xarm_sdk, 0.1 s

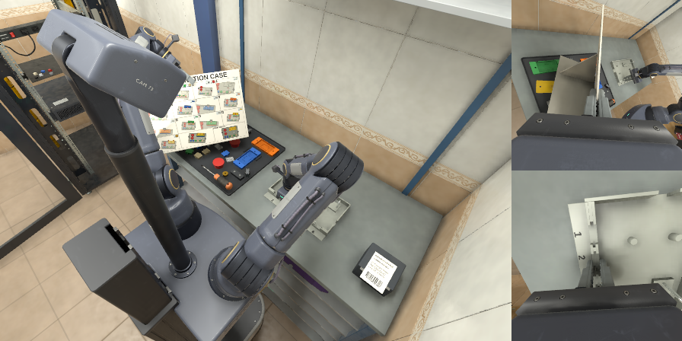R 428 -88 18, 0 0 -100, 100 -4 0, 12. L 447 474 340, 36 -66 -66, -43 -75 50, 3. Base. Camera -109 -364 902, 50 42 -76, 67 -75 2
right.set_servo_cartesian([427.9, -87.9, 18.2, -180.0, 0.0, 88.0])
right.set_gripper_position(92)
left.set_servo_cartesian([446.7, 474.5, 339.7, 142.7, -33.7, -7.1])
left.set_gripper_position(20)
base.move(0.0, 0.0, 0.0)

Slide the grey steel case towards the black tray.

right.set_servo_cartesian([393.3, -69.4, 21.6, -180.0, 0.0, 87.9])
right.set_gripper_position(0)
left.set_servo_cartesian([445.5, 474.6, 340.6, 142.3, -33.7, -6.9])
left.set_gripper_position(0)
base.move(0.2, -0.1, 0.0)
